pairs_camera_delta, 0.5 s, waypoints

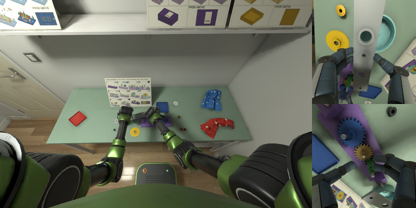R -3 132 1007, 0 54 84, -43 76 -49, 36, tips 0 -27 129, 12 27 130, -12 26 131. L -221 118 986, 0 54 84, -29 -80 52, 42, tips 0 29 145, 12 -30 146, -12 -30 146. Base. Head 0 57. Camera 1796, 0 -54 -84

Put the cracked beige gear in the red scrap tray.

R: position x=+0 y=+25 z=+44 grip=-6 thumb thumb_x=+0 thumb_y=+2 thumb_z=+0 index index_x=+0 index_y=-4 index_z=+0 middle middle_x=+0 middle_y=-3 middle_z=+0 | L: position x=+0 y=+0 z=-1 grip=-15 thumb thumb_x=+0 thumb_y=-16 thumb_z=-4 index index_x=+0 index_y=+14 index_z=-3 middle middle_x=+0 middle_y=+14 middle_z=-3 | base forward=+0 left=+0 turn_left=+0.0
